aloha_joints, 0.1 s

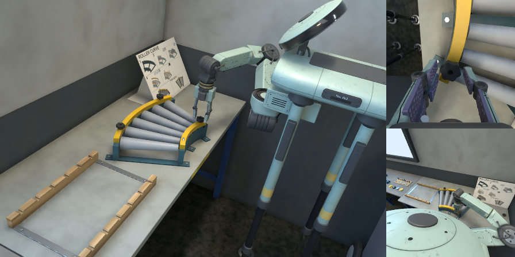R joints 78 114 -64 140 -55 87 153, 494 9 911, 0 0 -100, 100 6 0, 44. Torso joints 577. Base. Camera 73 1287 1668, 28 -80 -53, -90 -41 14
[1.362, 1.986, -1.118, 2.443, -0.967, 1.521, 2.676, 0.37, 0.577, 0.000, 0.000, 0.000]

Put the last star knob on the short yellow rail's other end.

[1.383, 1.978, -1.071, 2.402, -0.935, 1.576, 2.610, 0.43, 0.577, 0.000, 0.000, 0.000]
